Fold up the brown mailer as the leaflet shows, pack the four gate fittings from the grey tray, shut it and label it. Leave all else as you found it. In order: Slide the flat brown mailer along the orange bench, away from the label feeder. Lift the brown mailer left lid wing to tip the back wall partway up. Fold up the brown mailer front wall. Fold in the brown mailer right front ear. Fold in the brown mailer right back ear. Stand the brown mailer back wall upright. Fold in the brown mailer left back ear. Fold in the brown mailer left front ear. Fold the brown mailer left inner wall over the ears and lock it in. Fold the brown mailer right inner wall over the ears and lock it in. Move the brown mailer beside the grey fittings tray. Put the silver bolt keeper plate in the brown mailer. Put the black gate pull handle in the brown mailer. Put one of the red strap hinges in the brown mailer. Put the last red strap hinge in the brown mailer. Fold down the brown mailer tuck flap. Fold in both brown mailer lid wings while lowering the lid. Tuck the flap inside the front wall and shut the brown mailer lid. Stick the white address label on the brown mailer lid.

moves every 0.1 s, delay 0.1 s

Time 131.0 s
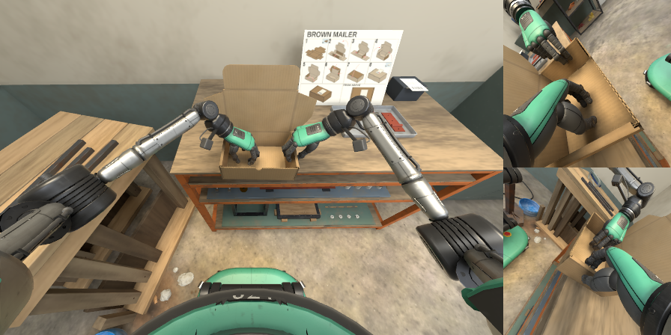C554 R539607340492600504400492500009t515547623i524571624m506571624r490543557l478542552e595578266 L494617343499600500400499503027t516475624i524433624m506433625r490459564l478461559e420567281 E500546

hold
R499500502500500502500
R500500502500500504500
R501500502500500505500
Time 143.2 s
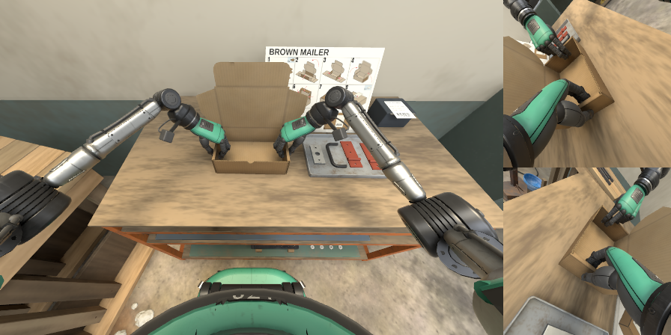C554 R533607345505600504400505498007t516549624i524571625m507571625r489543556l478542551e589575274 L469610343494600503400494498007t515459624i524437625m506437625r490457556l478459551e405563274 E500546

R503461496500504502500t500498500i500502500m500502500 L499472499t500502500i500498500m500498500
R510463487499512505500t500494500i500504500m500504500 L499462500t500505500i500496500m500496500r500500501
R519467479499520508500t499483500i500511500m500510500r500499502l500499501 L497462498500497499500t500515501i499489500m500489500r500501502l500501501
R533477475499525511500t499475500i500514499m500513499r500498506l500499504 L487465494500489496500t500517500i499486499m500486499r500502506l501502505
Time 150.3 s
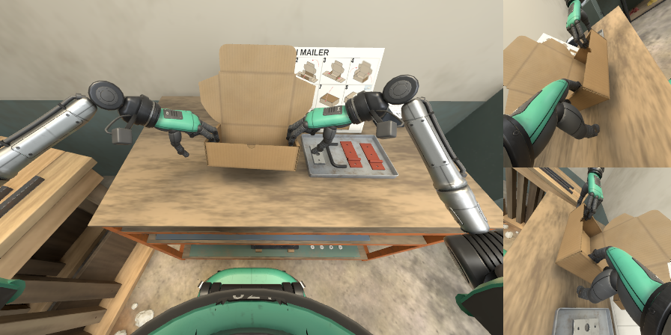C554 R539585331486599501406487532053t515521624i524586625m506591626r490540566l478539560e603576258 L463587329511599504407512465068t515491624i522411625m506404626r490460566l479461560e386555254 E500546

Ri498469494
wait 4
Li497530497
Lm500537492
Li497530496
Ri497469494
hold
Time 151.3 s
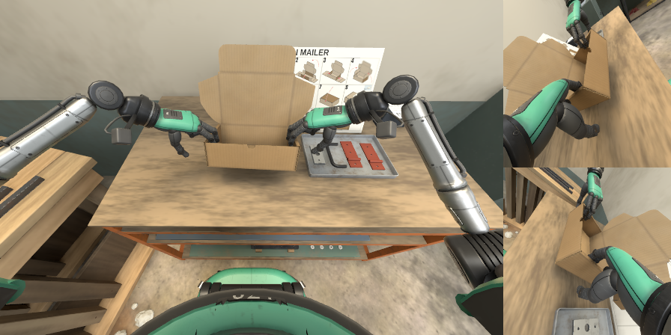C554 R539585331486599501406487532052t515521624i524586625m506590626r490540566l478539560e603576258 L463587329511599504407512464068t515491624i524411625m508404626r490460566l479461560e385555254 E500546

hold
Li495530496
hold
hold
Lm498536492
hold
hold
hold
hold
Li495530496
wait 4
Lm498536492
hold
hold
Ri499469495m498466490
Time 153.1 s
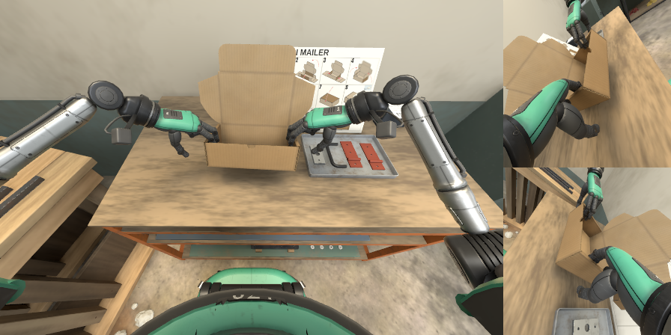C554 R539585331486599501406487532052t515521624i524586625m506590626r490540566l478539560e603576258 L463587329511599504407512465068t515491624i523411625m506404626r490460566l479461560e385555254 E500546

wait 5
Ri496469494
hold
R515501504 L485502504
R513501504 L487502504
R511503505502504498500 L487504504501495502500
R510506506504503498500 L485508505503495501500
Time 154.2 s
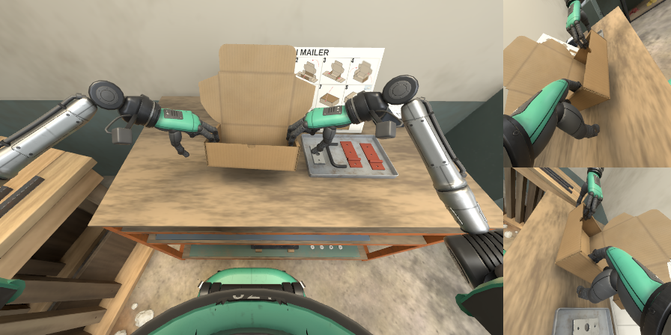C554 R539585331486599501406487532052t515521624i524585625m507590626r490540566l478539560e603576259 L463587329511599504407512465067t515491624i523412625m506405626r490460566l479461560e386555255 E500546

R510511508506502498500 L483513505506495501500i497528496m500535492
R510514510508502498500 L481516506509495501500
R510517512510502498500i498472495 L481519507510495501500i497527496
R509519513512502498500 L481521508511495501500
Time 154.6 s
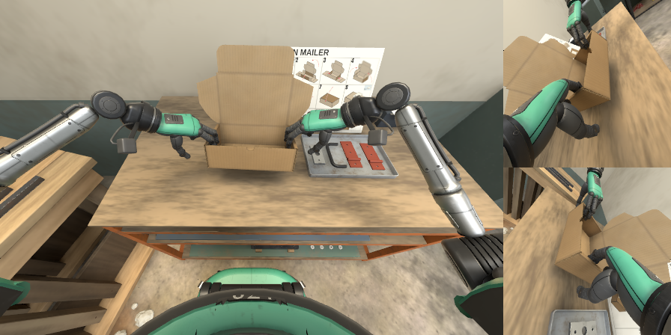C554 R537588333487599507406485530050t515521624i524584625m507588626r490540566l478539560e602578257 L462591330512599511408515464066t515491624i523414625m507406626r490460566l479461560e384555252 E500546

R509521514512502498500 L481522509511495501500i496526496
R509521514512502498500i498473496 L481522509512494501500
R510521514512501498500 L481522510511494501500i496525497
R510520514512501498500i498474496 L482521509511495501500i496524497
